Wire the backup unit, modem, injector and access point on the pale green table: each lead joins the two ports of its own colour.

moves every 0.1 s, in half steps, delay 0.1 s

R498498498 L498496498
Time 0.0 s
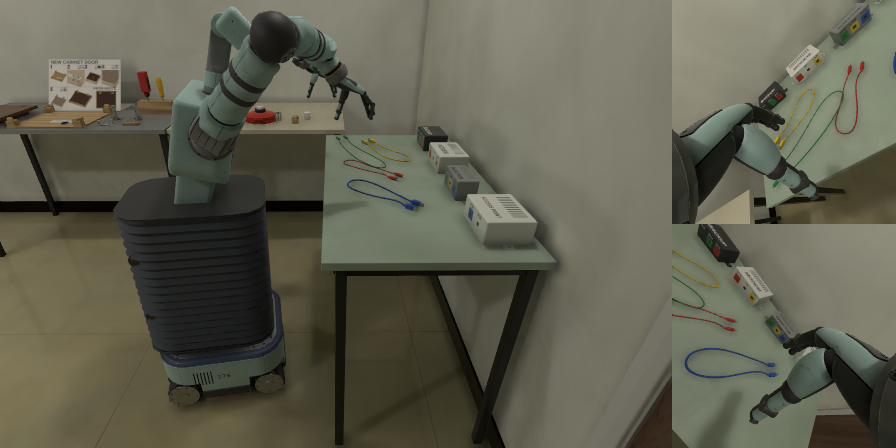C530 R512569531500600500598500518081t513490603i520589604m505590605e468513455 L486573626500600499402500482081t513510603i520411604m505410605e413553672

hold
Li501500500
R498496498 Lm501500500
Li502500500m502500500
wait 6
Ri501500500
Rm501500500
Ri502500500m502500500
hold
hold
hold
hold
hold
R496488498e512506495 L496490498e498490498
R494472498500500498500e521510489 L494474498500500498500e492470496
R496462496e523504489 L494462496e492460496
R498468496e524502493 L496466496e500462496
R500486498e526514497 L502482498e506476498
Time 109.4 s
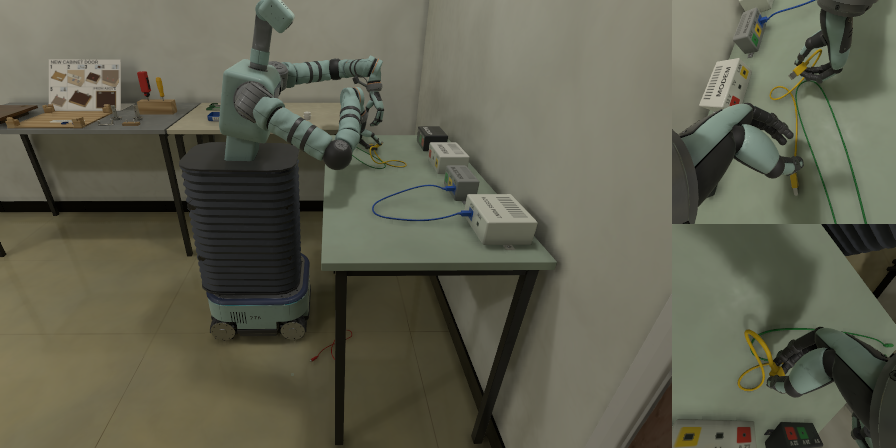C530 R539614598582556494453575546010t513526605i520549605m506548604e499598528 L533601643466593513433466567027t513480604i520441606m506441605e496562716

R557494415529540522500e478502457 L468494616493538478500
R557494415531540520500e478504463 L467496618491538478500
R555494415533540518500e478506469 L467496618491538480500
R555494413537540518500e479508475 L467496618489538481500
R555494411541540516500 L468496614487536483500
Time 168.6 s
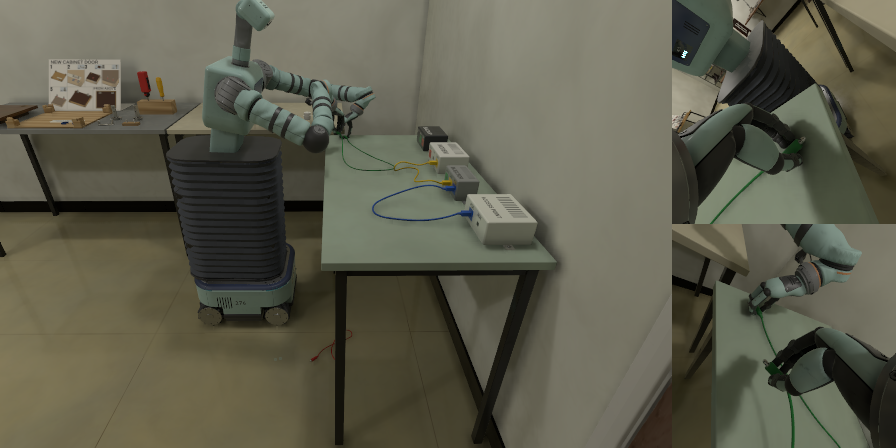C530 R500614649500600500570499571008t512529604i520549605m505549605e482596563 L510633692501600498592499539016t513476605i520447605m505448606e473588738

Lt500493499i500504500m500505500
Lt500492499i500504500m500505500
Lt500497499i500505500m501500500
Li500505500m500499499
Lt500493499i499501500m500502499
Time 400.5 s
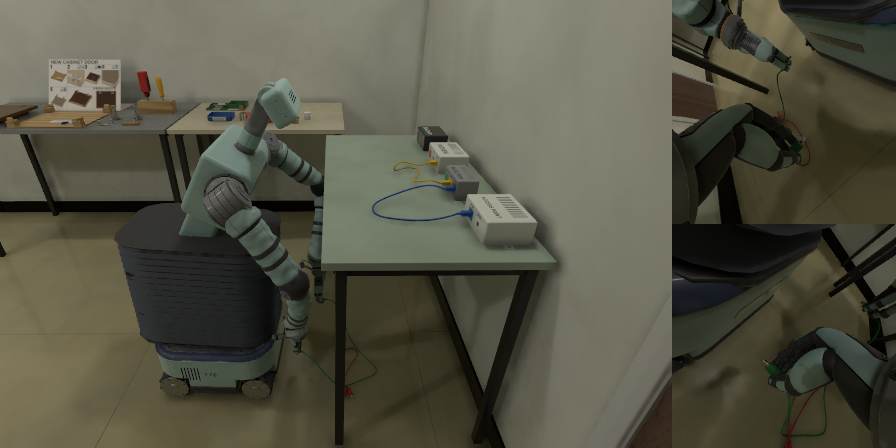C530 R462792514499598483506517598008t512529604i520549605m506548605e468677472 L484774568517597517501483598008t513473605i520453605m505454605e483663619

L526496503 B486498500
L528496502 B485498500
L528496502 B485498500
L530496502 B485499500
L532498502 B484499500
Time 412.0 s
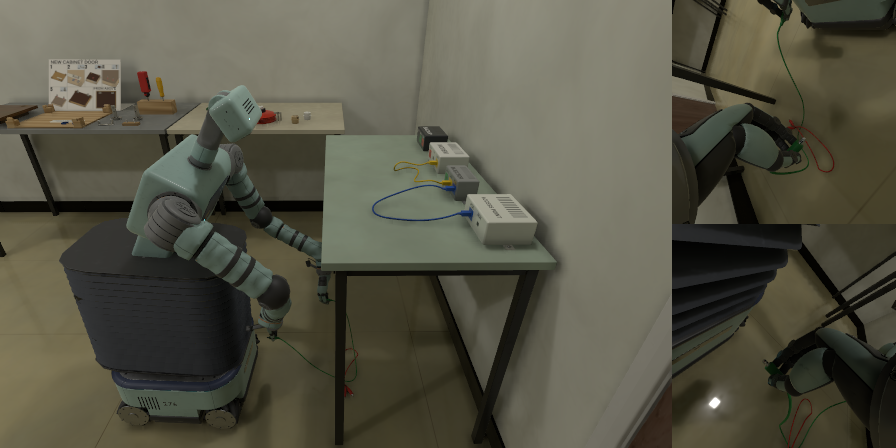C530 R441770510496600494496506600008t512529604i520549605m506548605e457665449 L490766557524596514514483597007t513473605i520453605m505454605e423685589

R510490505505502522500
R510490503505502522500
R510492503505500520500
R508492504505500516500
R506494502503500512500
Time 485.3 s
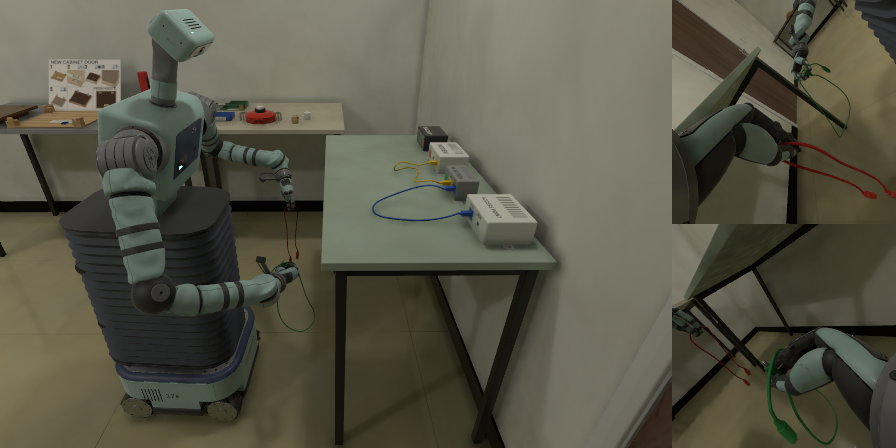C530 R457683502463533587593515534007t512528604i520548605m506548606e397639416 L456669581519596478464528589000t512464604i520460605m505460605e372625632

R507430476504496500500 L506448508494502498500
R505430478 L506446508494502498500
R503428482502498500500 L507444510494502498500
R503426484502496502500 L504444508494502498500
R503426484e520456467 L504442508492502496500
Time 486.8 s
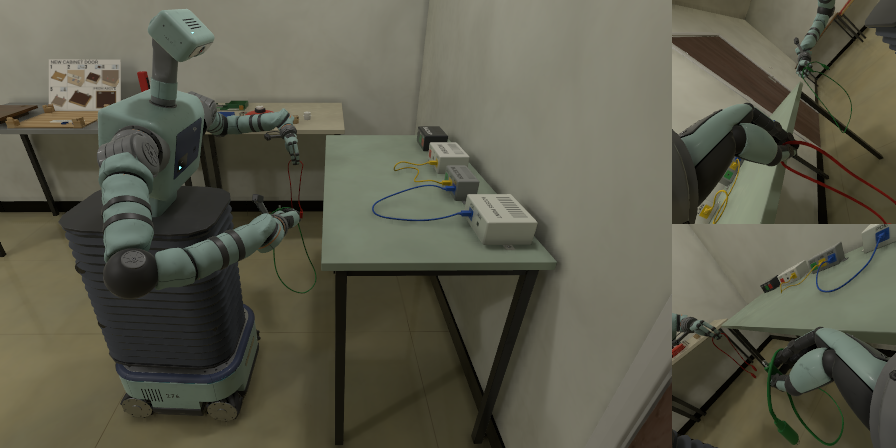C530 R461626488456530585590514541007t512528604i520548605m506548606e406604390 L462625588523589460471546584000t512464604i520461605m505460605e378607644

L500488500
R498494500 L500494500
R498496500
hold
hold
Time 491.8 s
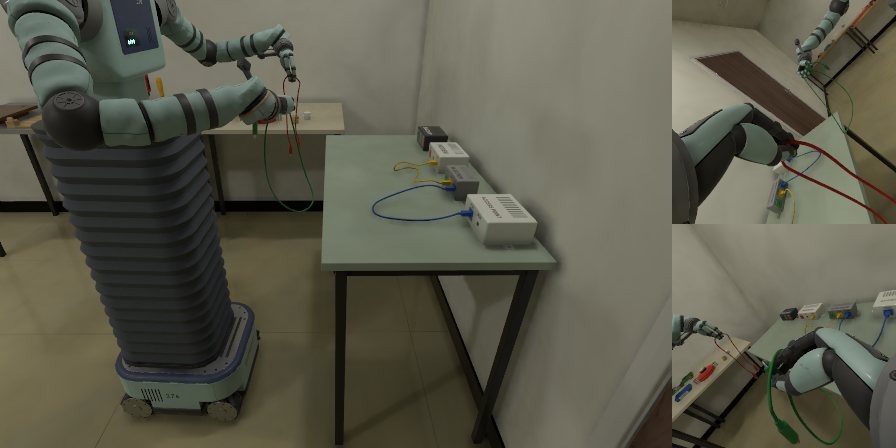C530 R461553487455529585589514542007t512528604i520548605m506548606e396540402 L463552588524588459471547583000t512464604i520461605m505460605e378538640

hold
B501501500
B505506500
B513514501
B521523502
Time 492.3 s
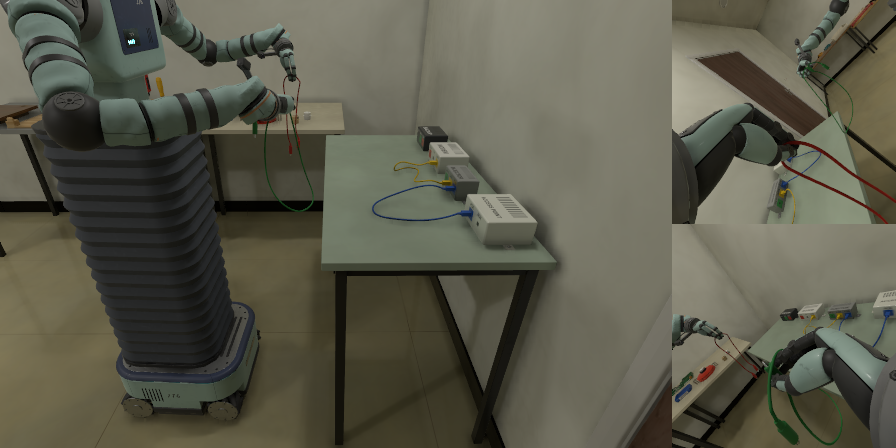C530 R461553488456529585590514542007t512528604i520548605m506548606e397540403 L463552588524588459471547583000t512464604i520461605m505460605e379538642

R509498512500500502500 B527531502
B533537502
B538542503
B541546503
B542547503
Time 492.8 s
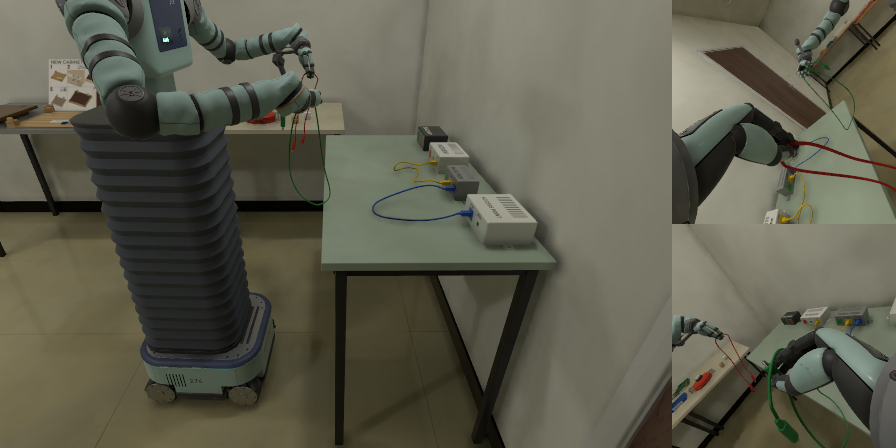C530 R478552506455529584589514543007t512528604i520548605m506548606e415540421 L479552607524588459470547583000t512464604i520461605m505460605e395538659

B542547503
B540545503
B537541503
B532536503
B526530502
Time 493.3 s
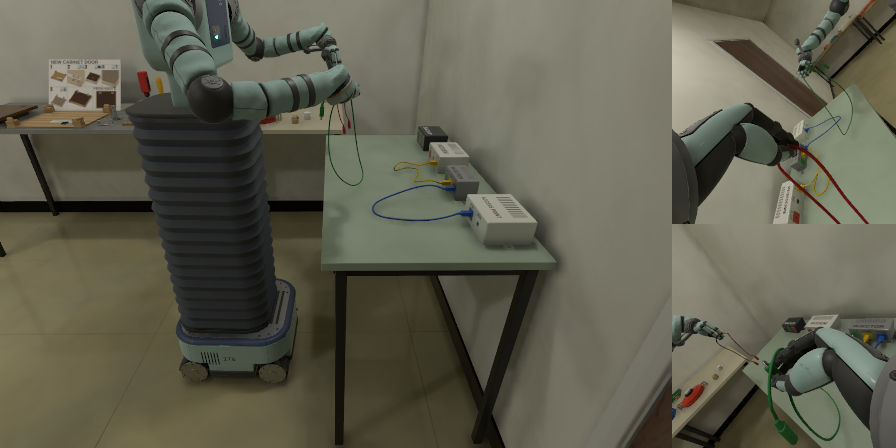C530 R503553533454529584589515544007t512528604i520548605m506548606e439540445 L502553633525588459469547583000t512464604i520461605m505460605e416538683

B520522501
B512513501
hold
hold
hold
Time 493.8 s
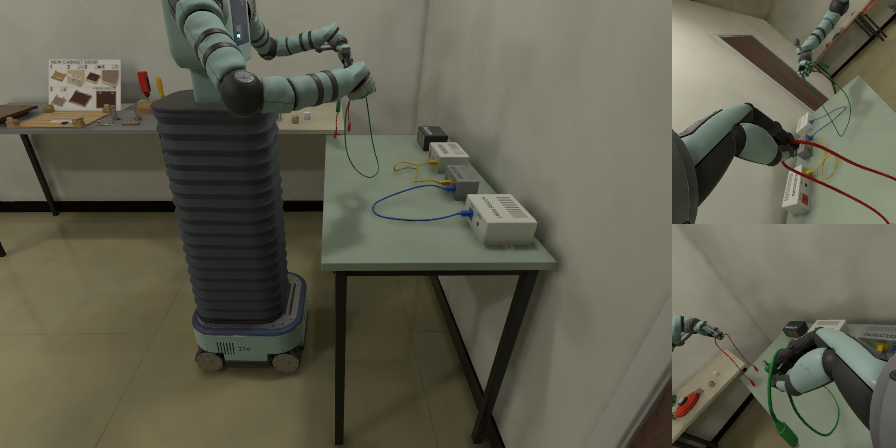C530 R512553543453529583588515545007t512528604i520548605m506548606e449540455 L512553644525588459468547582000t512464604i520461605m505460605e425538694

hold
hold
hold
hold
hold
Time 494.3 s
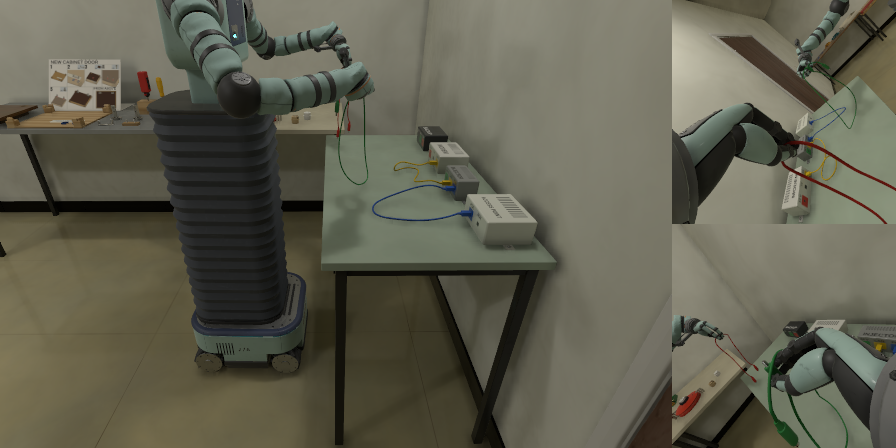C530 R512553542453529584588514545007t512528604i520548605m506548606e449540456 L511552643525588459469547583000t512464604i520461605m505460605e425538693

hold
hold
hold
hold
hold
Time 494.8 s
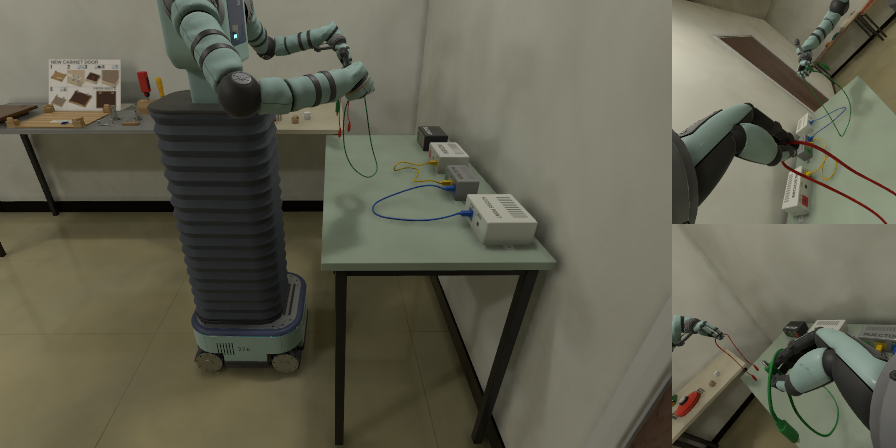C530 R511552542453529584588514545007t512528604i520548605m506548606e449540456 L510552643525588460469547583000t512464604i520461605m505460605e425538694

R498498500
hold
hold
hold
hold
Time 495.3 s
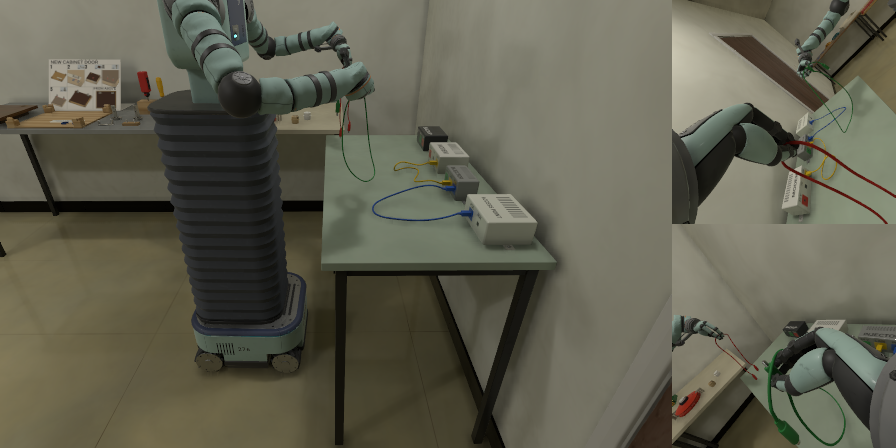C530 R511553543453529584588514545007t512528604i520548605m506548606e449540456 L511552643525588459469547582000t512464604i520461605m505460605e425538694

hold
hold
hold
hold
hold
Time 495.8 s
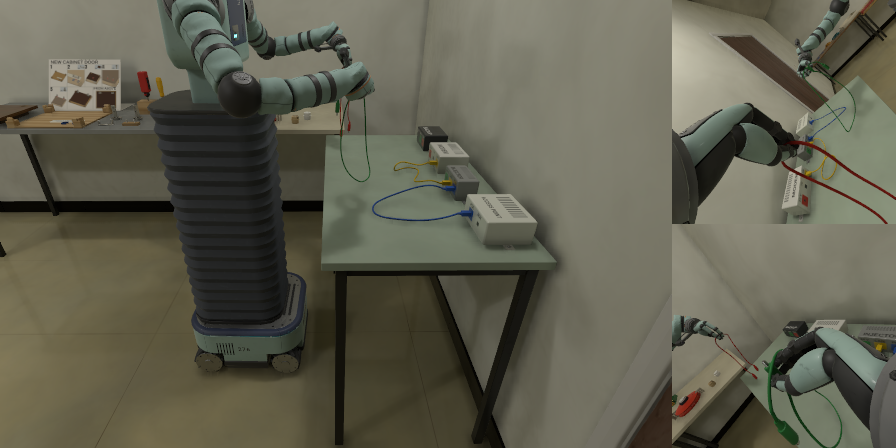C530 R511553542453529584588514545007t512528604i520548605m506548606e449540456 L511552643525588459469547583000t512464604i520461605m505460605e425538694

hold
hold
hold
hold
hold
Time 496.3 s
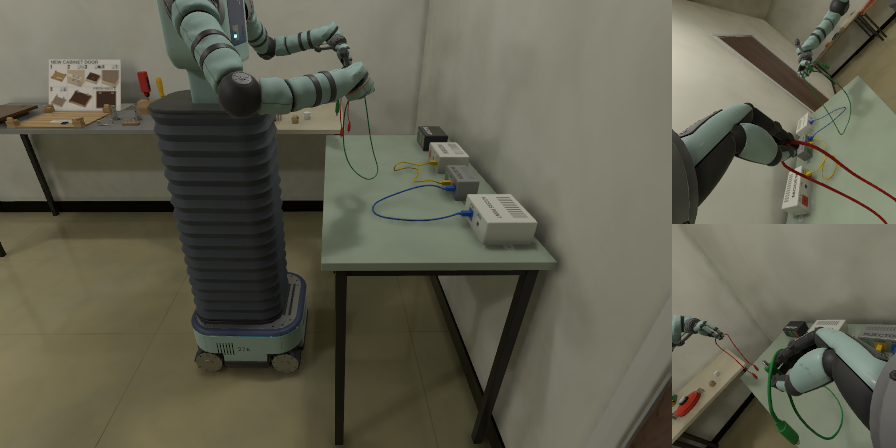C530 R511553542453529584588514545007t512528604i520548605m506548606e449540456 L511552643525588459469547583000t512464604i520461605m505460605e425538694

hold
hold
hold
R498496496500502500500 L504498498500496500500
R498496494500504500500 L514498497502492502500
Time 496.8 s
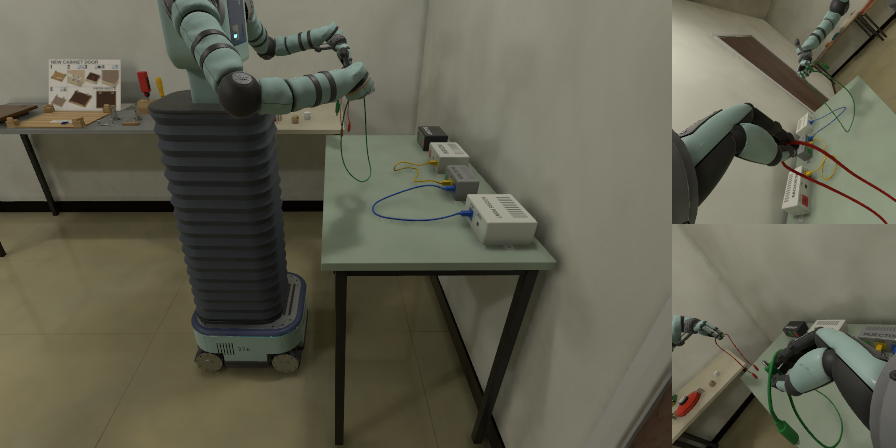C530 R511553542453529584588514545007t512528604i520548605m506548606e449540456 L511552643525588459469547583000t512464604i520461605m505460605e425538694

R499498488500508500500 L530500494502484502500
R499498484500512500500 L544500492504476502500
R499498482500514500500 L552502491504470504500
R499498482500514498500 L558502491504466506500
R499498482500514498500 L560502491504466506500
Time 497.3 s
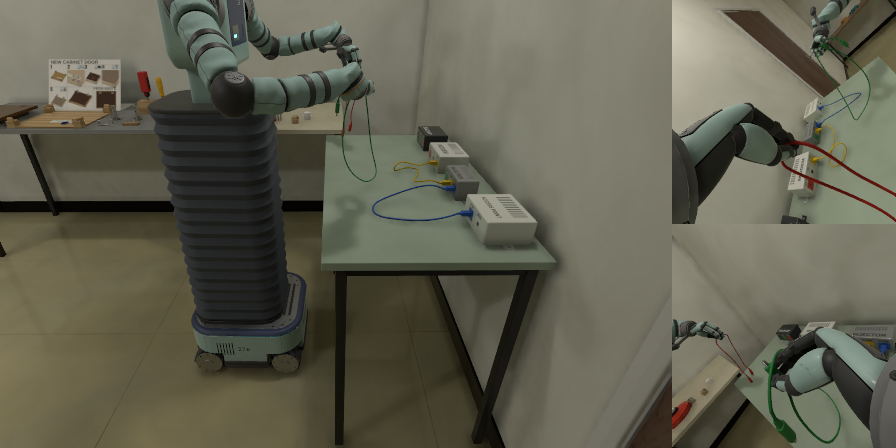C530 R512553539461529587592515536007t512528604i520548605m506548606e446539453 L521553642529590466453544577000t512464604i520461605m505460605e430538693

R501498480500516500500 L560502491504466506500
R501498480500516500500 L560502491504466506500
R499498482500516500500 L560502491504466506500
R499498482500516500500 L560504491502466506500
R499498482500516500500 L560502493502466506500e548514467
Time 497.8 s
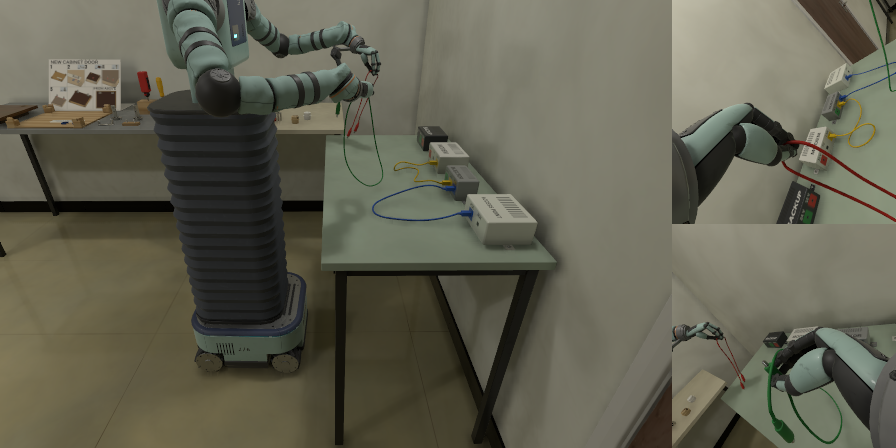C530 R513553535474530592596514522007t512528604i520548605m506548606e440537449 L538555640531593480429537559000t512464604i520461605m505460605e442536690

R499498482498514500500 L560502493502466506500
R499498482500514500500 L560504491502466506500
R499498482500516500500 L560504491502466506500
R499498482500516500500 L560502493500466506500
R499498482498514500500 L560502493500468506500
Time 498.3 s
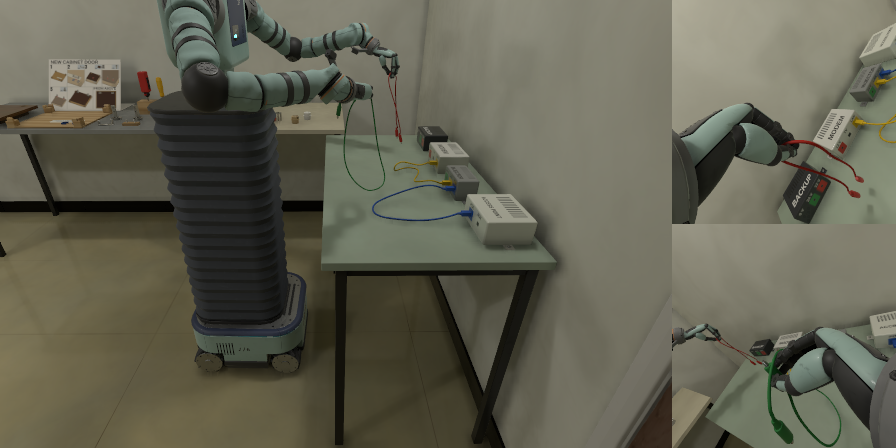C530 R514553530488530595599515508007t512528604i520548605m506548606e435534445 L555558638529595490411531534000t512464604i520461605m505460605e456539679

R499498484498514500500 L556502493500470506500
R499500488500512500500 L544502496500474504500
R498502494500510500500 L530506496500480502500
R498508500500508500500 L516512499500488502500
R498516504500508498500 L506518504500492504500
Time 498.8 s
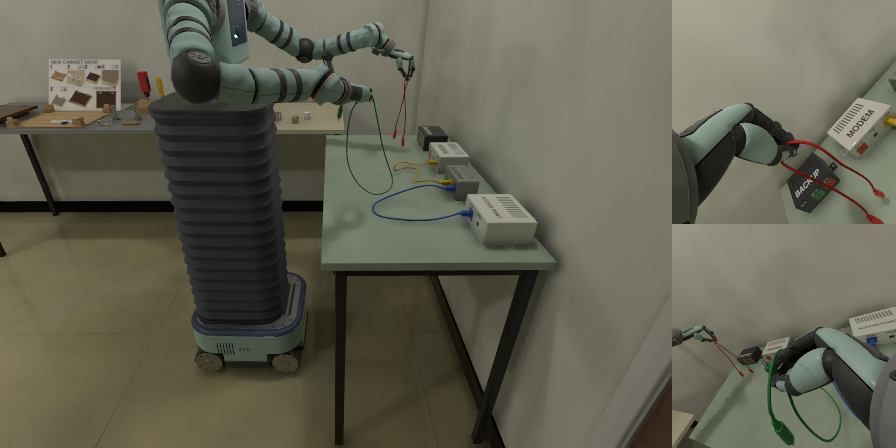C530 R515554526500531595599515495007t512528604i520548605m506548606e433529442 L569560637526597497404526511000t513464604i520460605m505461605e468538668

R496524508500508498500 L502524506500494504500
R497526510500508500500 L500528508500496504500
R499524510500508500500 L498528506500496504500
R498522508500508500500 L498526506500496504500
R499518510498508500500 L497520510500496502500
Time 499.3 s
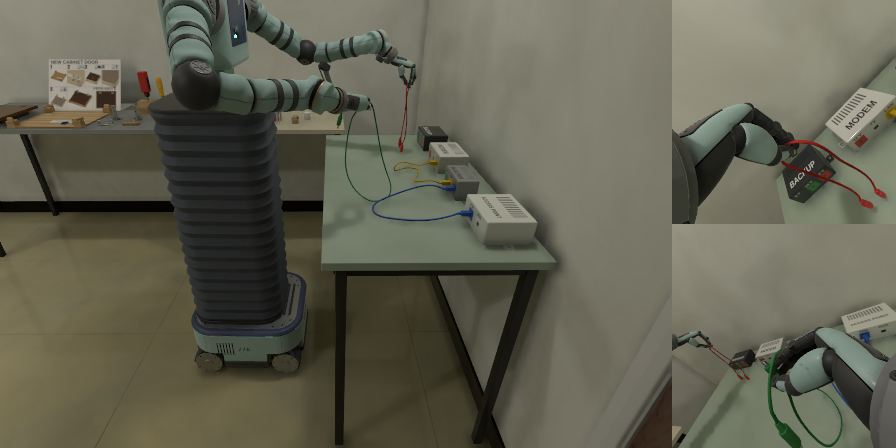C530 R515561527507531595598514488007t512528604i520548605m506548606e431535444 L570567638522598498403522505000t513464604i520460605m505461605e469540665

R501516512498506500500 L493516516500496502500
R501518516498506500500 L489514521
R501518520496506500500 L485516525502498502500
R501518520496506500500 L485518525500496504500
R501518520498506500500 L485518523
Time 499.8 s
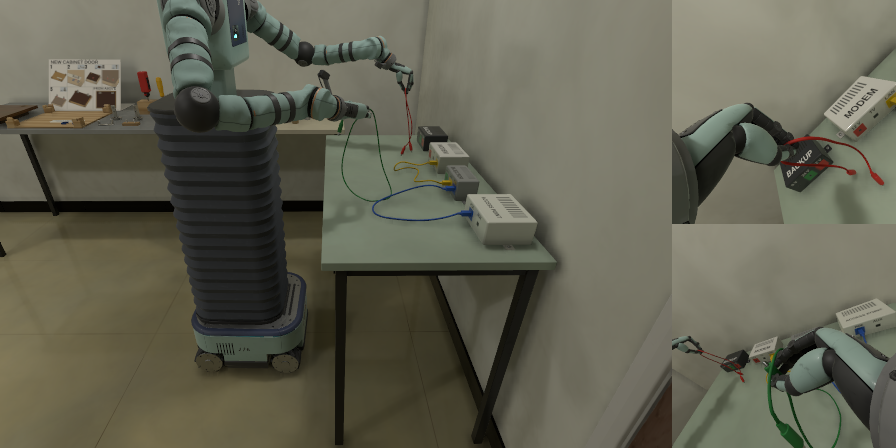C530 R516567531513533594597514482007t512528604i520548605m506548606e427547452 L568573643520598499402520503000t512464604i520460605m505461605e467541666

R503520522498506500500 L483520517500498504500
R505522526496506500500 L477524511
R508524532496506500500 L470528508500500504500
R508526538498506500500 L466532506500500506500
R508528540498508502500 L464534504500500506500
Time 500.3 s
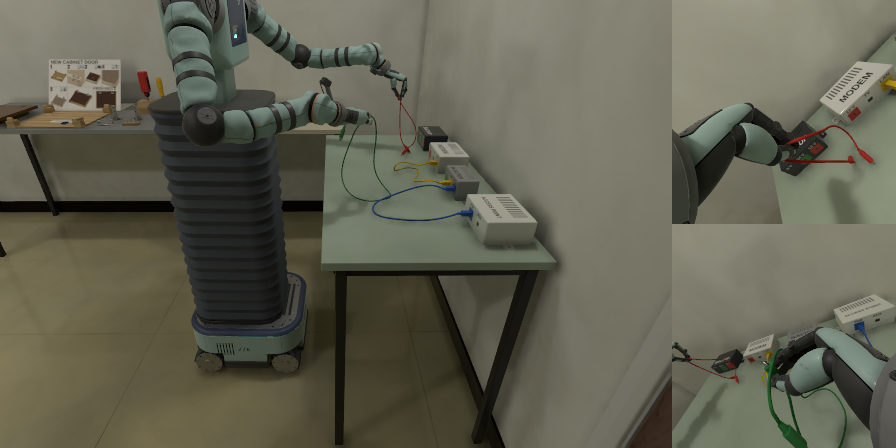C530 R518574538518535592596514476007t512528604i520548605m506548606e426558462 L563580647516599500401516501000t513464604i520460605m505461605e462544668

R510528539496508502500 L462536502500500506500
R510528539496508500500 L462536500
R510528537496508500500 L462536502500500504500
R510528537496508500500 L462536502500500506500
R510528539498508500500 L464536500500500506500
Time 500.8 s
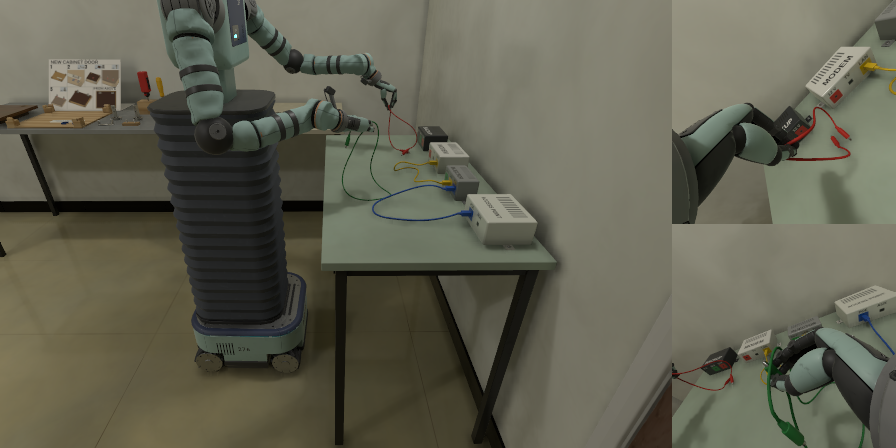C530 R522582549524538589594514469007t512528604i520548605m506548606e426568479 L553591648511599500401511501000t513464604i520460605m505461605e454549671

R510528537498506500500 L464536500498500506500
R508526536496506502500 L464536500498500506500
R508524534496508502500 L466532500500500506500
R510520532498508500500 L468532500500500506500
R510518532498506500500 L468534500500500506500
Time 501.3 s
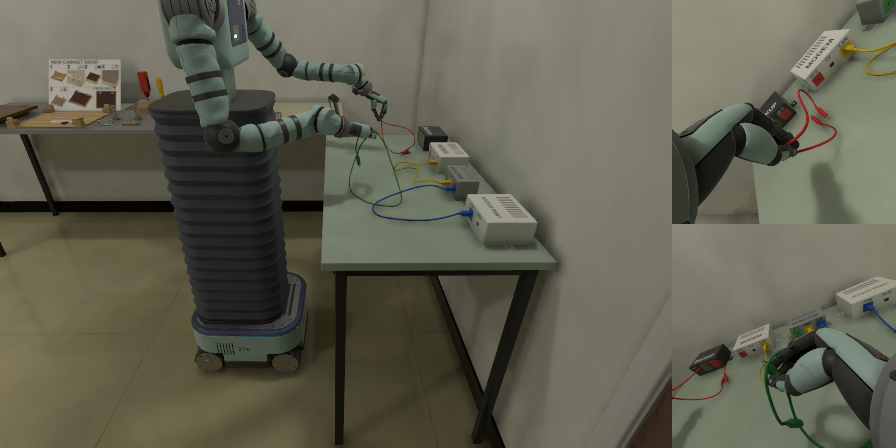C530 R525591559529541587591515462007t512528604i520548605m506548606e425573495 L543602648506600500400506501000t513464604i520460605m505461605e448553672

R508518532496506500500 L468534498500500506500
R510516533496506502500 L466536498500500506500
R510516533498506502500 L466536498500500506500
R510516533498506500500e508498544 L466538498500500506500
R510518533496506500500e514496539 L468538498500500506500
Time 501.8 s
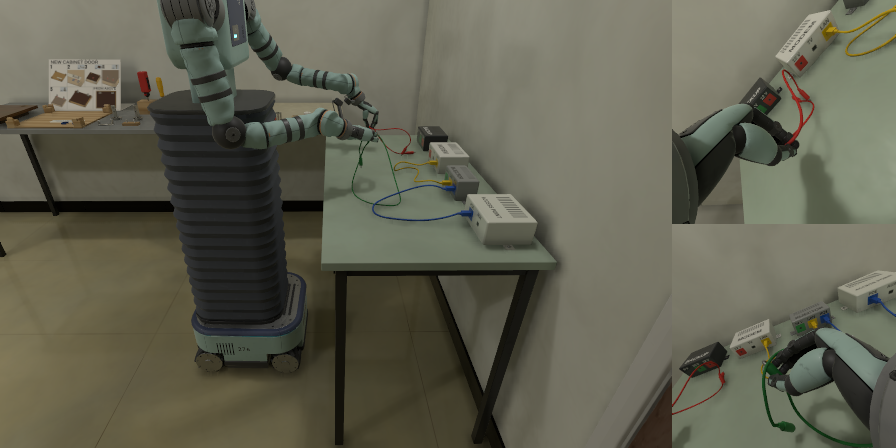C530 R528597569534543584589514457007t512528604i520548605m506548606e426575509 L534613648500600500400500501000t513464604i520460605m505461605e442556672

R510518533496506502500e516494537 L466538498500500508500
R510516533498508502500e516492535 L466538498500500508500
R510516532498506502500e516492533 L468536498500500506500
R508514528496506502500e516492529 L472530498500500504500
R505508520e513494519 L480522497500500504500
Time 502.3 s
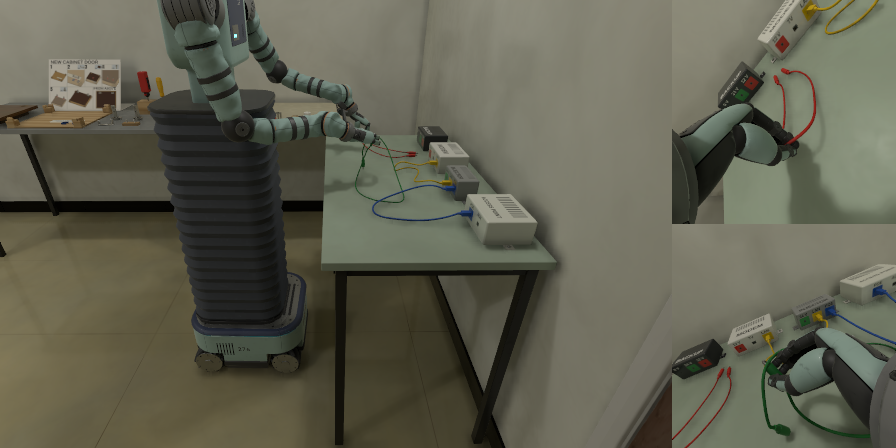C530 R532602579538546581586514451007t512528604i520548605m506548606e431573519 L525624648493600500400493501000t513464604i520460605m505461605e437559671

R501504510e509496510 L486512499
R500500502e504498504
Re502500502
R498496498 L498496498
hold
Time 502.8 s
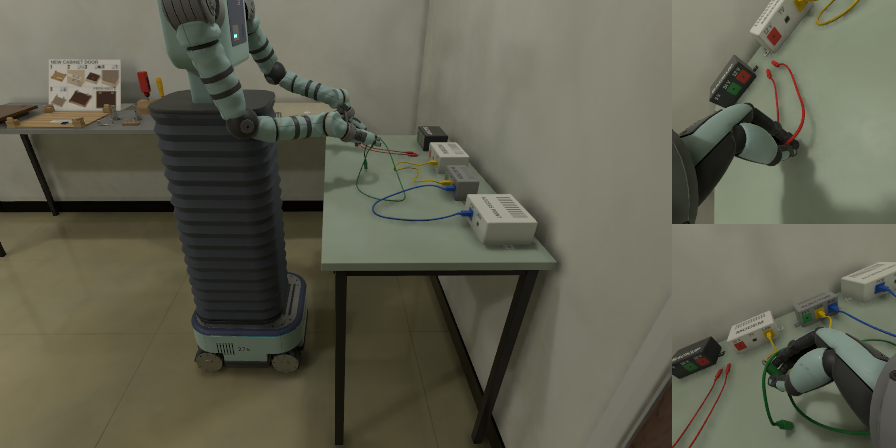C530 R533604582539547579585514450007t512528604i520548605m506548606e432572522 L522628648492600500400492501000t513464604i520460605m505461605e436560670

hold
hold
hold
R498496496
hold
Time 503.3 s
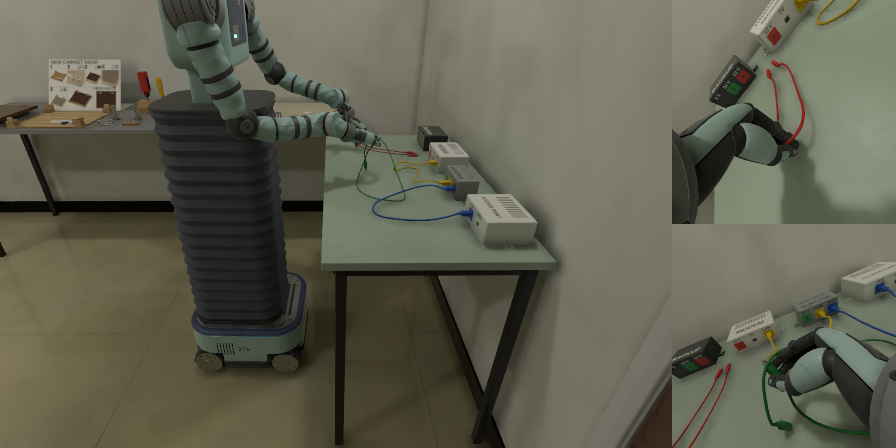C530 R533604582539547579585514450007t512528604i520548605m506548606e432572522 L522628648492600500400492501000t513464604i520460605m505461605e436560670

hold
hold
L496498498500506500500
L494498500500514500500
L492496502500526500500
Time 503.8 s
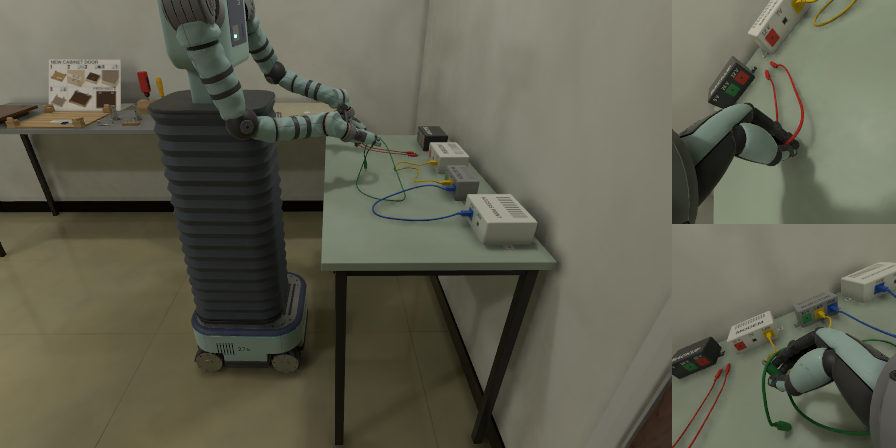C530 R533604582539547579585514450007t512528604i520548605m506548606e432572522 L522628648491600500400491504000t513464604i520460605m505461605e436559671

L488498503500538502500
L484500505500546502500
L484498505500550500500
L484498505500550500500
L484498503500548500500
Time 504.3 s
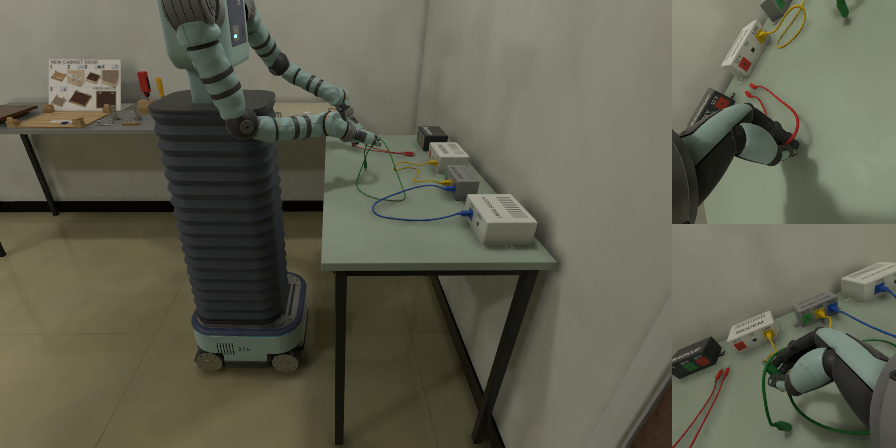C530 R533604582539547579585514450007t512528604i520548605m506548606e432572522 L519629650492600504410491542000t513464604i520460605m505461605e439552678

L484498505500550502500
L486498505500550502500
L484500503500548500500
L486498503500542500500
L490498501500530500500
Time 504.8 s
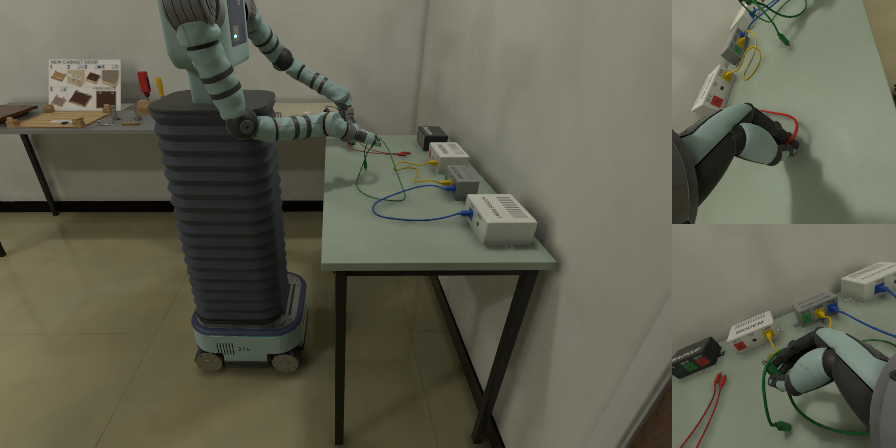C530 R533604582539547579585514450007t512528604i520548605m506548606e432572522 L515629652494600508438490578000t513463604i520460605m505461605e443548680

L492498500500520500500
hold
L498496498
hold
L498496498
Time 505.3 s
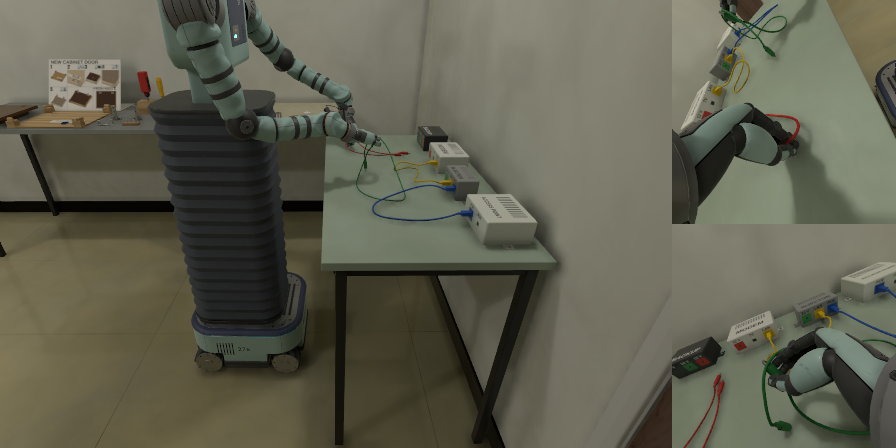C530 R533604582539547579585514450007t512528604i520548605m506548606e432572522 L514629652495600508448490585000t513463604i520460605m505461605e444548680

Lt501492497
Lt501498499i500500499m500497500
Lt500510501i501489502m501486501
Lt500518501i501482501m500481501
Lt500518501i500482500m500483500
Lm500489500
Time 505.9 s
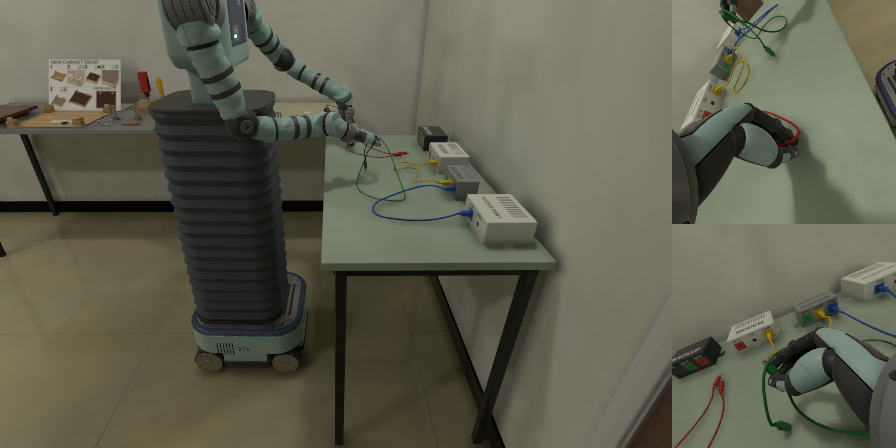C530 R533604582539547579585514450007t512528604i520548605m506548606e432572522 L514629652495600508448490585006t513470604i521452606m505451605e444548680

hold
Li499498500
Li499499500m500499500
hold
hold
L498490498
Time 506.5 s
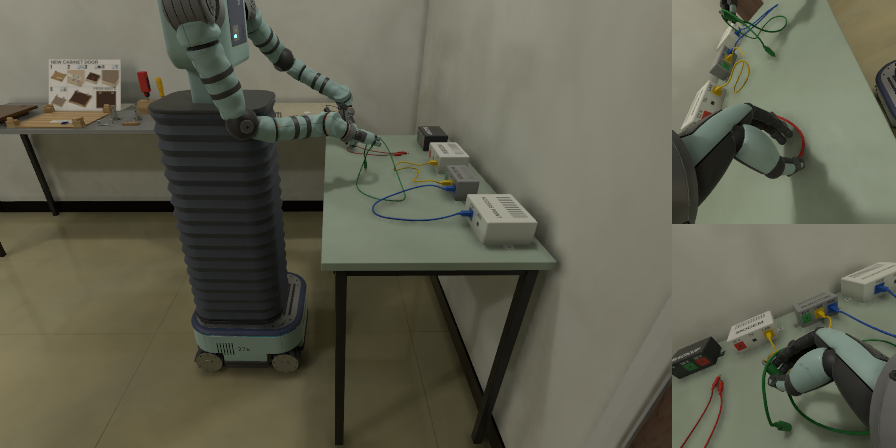C530 R533604582539547579585514450007t512528604i520548605m506548606e432572522 L514629652495600508448490585030t513482604i520440605m505440605e444548680

L498480498502502500500
L498464498
L498450498500500500500
L498440498
L498434498
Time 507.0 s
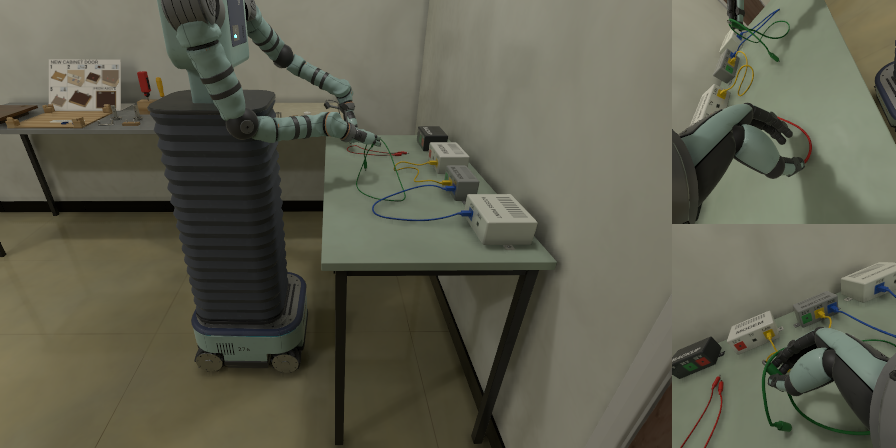C530 R533604582539547579585514450007t512528604i520548605m506548606e432572522 L514623652495599509449489585030t513482604i520439605m505440605e443544683

L498432498
L498432498
L498438498
L498446498
L498460498
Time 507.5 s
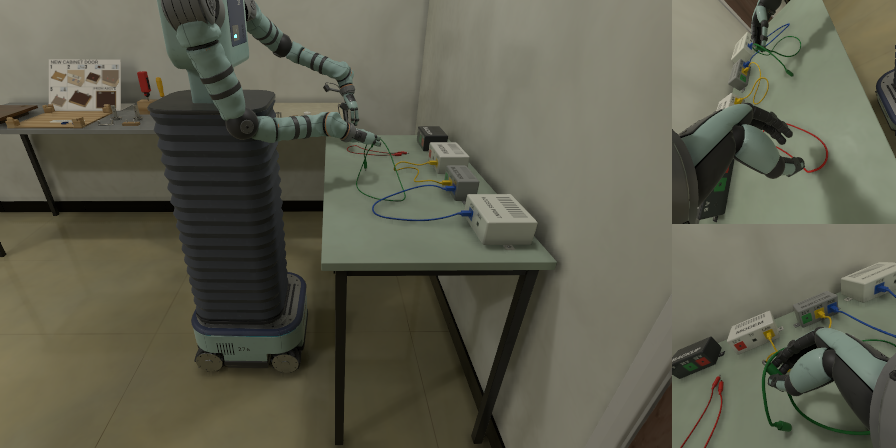C530 R533604582539547579585514450007t512528604i520548605m506548606e432572522 L514605652495599509448490585030t513482604i520439605m505440605e442535691

L498474498
L498486498
hold
hold
L498496498
hold
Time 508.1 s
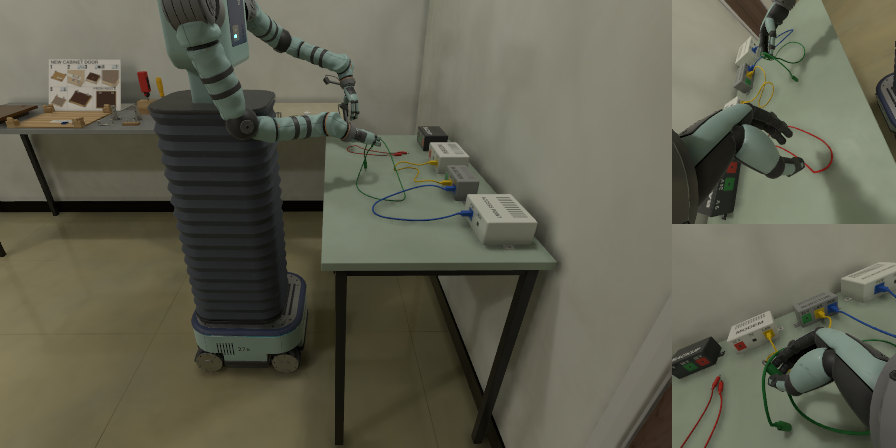C530 R533604582539547579585514450007t512528604i520548605m506548606e432572522 L514599652495599509448490585030t513482604i520439605m505440605e441531692

R498496498e502510498 Le500504502
Re502520496 L498496498e500508506
R500496498e500530498 Le500510508
Re500534498 L500492498e501510510
Re500538498 Le501512512
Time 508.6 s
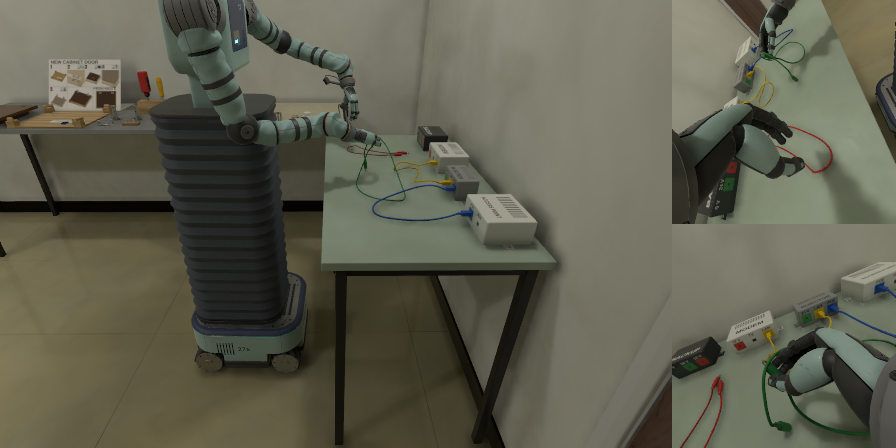C530 R533604582539547579585514450007t512528604i520548605m506548606e432576521 L514599652495599509448490585030t513482604i520439605m505440605e441532694

Re500542498 Le501514512
Re500544500 Le501514512
Re502542502 Le501514512
Re502540504 L498496498e501514510
Re502538504 Le501512510
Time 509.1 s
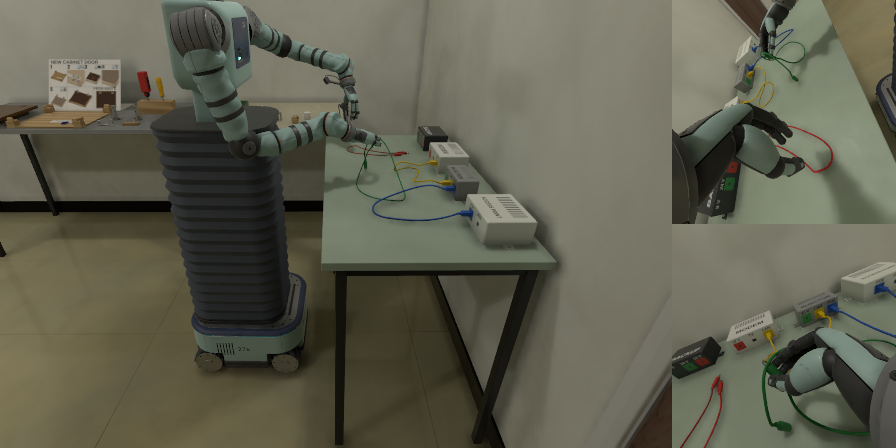C530 R533604582539547579585514450007t512528604i520548605m506548606e432587521 L514599652495599509448490585030t513482604i520439605m505440605e442536697

Re504536504 Le502512508
Re504530506 L498496498e502510506
R498498498e502524506 Le502508504
Re502516504 L498498498
hold
